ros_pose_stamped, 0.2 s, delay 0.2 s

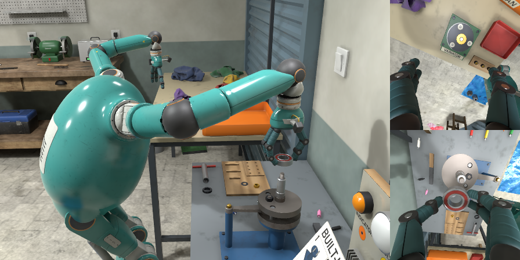R 401 -556 286, 0 0 -100, -98 21 0, 44, tips 0 -31 145, 12 31 146, -12 31 147. L 362 499 252, 1 0 -100, 0 -100 0, 126, tips 0 75 145, 12 -74 147, -12 -74 147. Base. Camera -145 -1251 726, 35 86 -38, 92 -39 -2
right_pose: {position: {x: 0.4010, y: -0.5557, z: 0.2857}, orientation: {x: -0.627, y: 0.779, z: -0.001, w: 0.001}}
right_gripper: {position: 0.0441}
right_thumb: {thumb_x: 0.0000, thumb_y: -0.0305, thumb_z: 0.1450}
right_index: {index_x: 0.0115, index_y: 0.0307, index_z: 0.1464}
right_middle: {middle_x: -0.0115, middle_y: 0.0306, middle_z: 0.1467}
left_pose: {position: {x: 0.3623, y: 0.4988, z: 0.2523}, orientation: {x: 1.000, y: 0.001, z: 0.004, w: 0.002}}
left_gripper: {position: 0.1261}
left_thumb: {thumb_x: 0.0000, thumb_y: 0.0751, thumb_z: 0.1454}
left_index: {index_x: 0.0115, index_y: -0.0741, index_z: 0.1465}
left_middle: {middle_x: -0.0115, middle_y: -0.0741, middle_z: 0.1465}
base: {forward: 0.0000, left: 0.0000, turn_left: 0.000}

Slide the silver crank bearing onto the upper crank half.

right_pose: {position: {x: 0.3863, y: -0.5742, z: 0.2812}, orientation: {x: -0.628, y: 0.779, z: 0.007, w: 0.005}}
right_gripper: {position: 0.0293}
right_thumb: {thumb_x: 0.0000, thumb_y: -0.0167, thumb_z: 0.1414}
right_index: {index_x: 0.0115, index_y: 0.0202, index_z: 0.1444}
right_middle: {middle_x: -0.0115, middle_y: 0.0197, middle_z: 0.1447}
left_pose: {position: {x: 0.3621, y: 0.4989, z: 0.2522}, orientation: {x: 1.000, y: 0.001, z: 0.004, w: 0.002}}
